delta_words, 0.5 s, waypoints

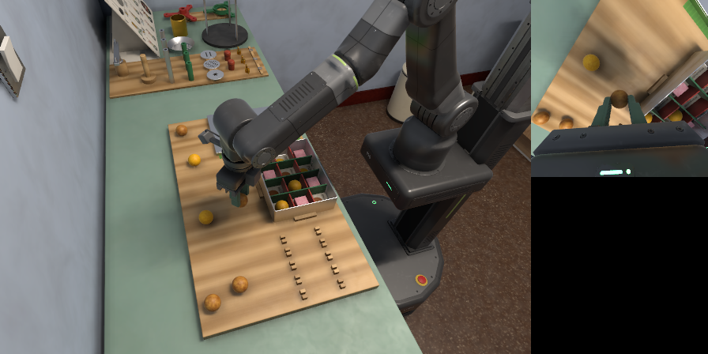R -39 644 476, 0 100 0, 48 0 88, 30. Base. Camera 749, 2 77 64, 100 -3 0

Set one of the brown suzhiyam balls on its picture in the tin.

R right 82 up 13 away 62 cw 1 close 2 B500500500
